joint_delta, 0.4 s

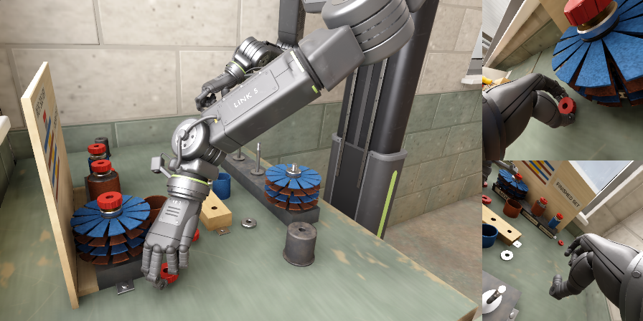R joints -23 23 -28 129 -22 -61 44, 351 -143 152, 18 0 -98, 98 -3 18, 26, tips 13 13 90, 13 66 91, 5 37 62, -8 34 55, -18 33 50. L joints 51 19 -97 47 27 -55 109, 580 229 18, 0 0 -100, -72 -69 0, 29, tips 13 -17 105, 20 -59 105, 5 -59 105, -8 -34 55, -18 -33 50. Torso joints 932. Base. Camera 658 595 358, -44 -81 -39, -88 46 4

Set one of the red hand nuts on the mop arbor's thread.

R500500500500500500500501i500500500m500500500r500500500l501500499 L510522503544499477503483t501484496i499507498m499509497r500500496l501500497 B500500500
